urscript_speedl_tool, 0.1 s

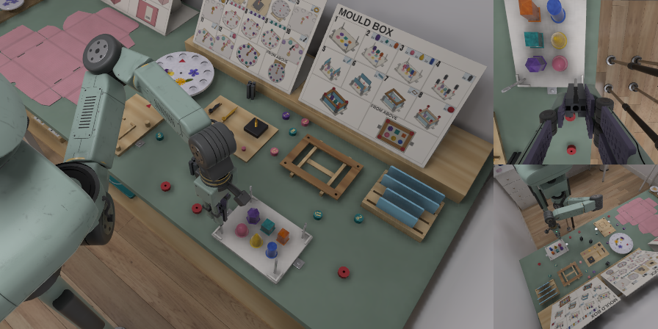R -66 852 481, 0 100 0, -62 0 -78, 23. Base. Camera 987, 0 81 58, 100 0 0

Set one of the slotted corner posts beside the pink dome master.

speedl(in_tool([0.008, -0.006, 0.139, 0.00, 0.00, 0.00]), a=5)
rq_move(254)
set_base([0.000, 0.000, 0.00])
